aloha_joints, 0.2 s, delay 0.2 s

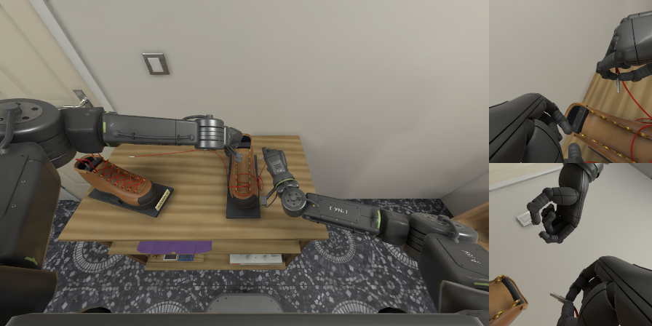R joints 43 42 -81 109 -55 -54 94, 559 -75 243, 85 12 -52, 47 31 83, 0, tips 15 31 90, 16 44 92, 5 38 54, -9 36 48, -18 35 44. L joints 94 31 -108 107 44 -55 65, 556 37 271, 17 7 -98, -87 48 -11, 6, tips 14 -26 90, 15 -53 91, 6 -37 62, -8 -33 55, -18 -33 50. Torso joints 848. Base. Head 0 50. Camera 131 0 714, 64 0 -77, 0 -100 0
[1.642, 0.542, -1.886, 1.868, 0.760, -0.965, 1.136, 0.08, 0.014, -0.026, 0.090, 0.015, -0.053, 0.091, 0.006, -0.037, 0.062, -0.008, -0.033, 0.055, -0.018, -0.033, 0.050, 0.746, 0.727, -1.420, 1.908, -0.954, -0.949, 1.644, 0.00, 0.015, 0.031, 0.090, 0.016, 0.044, 0.092, 0.005, 0.038, 0.054, -0.009, 0.036, 0.048, -0.018, 0.035, 0.044, 0.848, 0.000, 0.000, 0.000, 0.001, 0.874]

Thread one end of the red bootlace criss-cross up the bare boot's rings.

[1.422, 0.583, -1.844, 1.932, 0.251, -1.029, 1.516, 0.08, 0.014, -0.026, 0.090, 0.015, -0.053, 0.092, 0.006, -0.037, 0.061, -0.008, -0.034, 0.055, -0.017, -0.033, 0.051, 0.725, 0.696, -1.365, 1.858, -0.707, -0.907, 1.730, 0.00, 0.016, 0.035, 0.088, 0.016, 0.041, 0.090, 0.005, 0.037, 0.054, -0.009, 0.035, 0.048, -0.018, 0.035, 0.044, 0.848, 0.000, 0.000, 0.000, -0.001, 0.873]
